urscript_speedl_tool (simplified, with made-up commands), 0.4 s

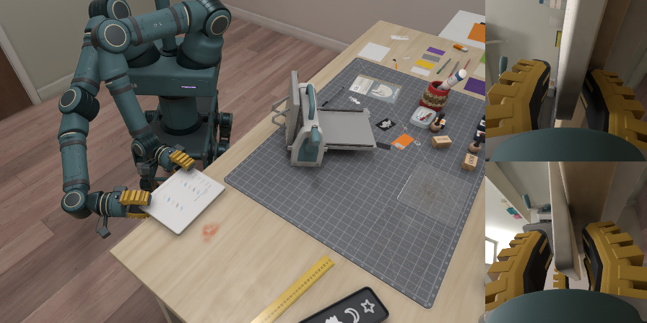R -265 763 552, 100 0 -1, 0 100 -1, 29. L -160 763 678, 80 0 -60, 0 100 -1, 30. Camera 769, 0 73 69, 100 0 0

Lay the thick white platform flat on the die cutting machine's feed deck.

right: speedl(in_tool([0.000, 0.000, 0.001, 0.00, 0.00, 0.00]), a=5)
right: rq_move(255)
left: speedl(in_tool([0.000, 0.000, 0.001, 0.00, 0.00, 0.00]), a=5)
left: rq_move(255)
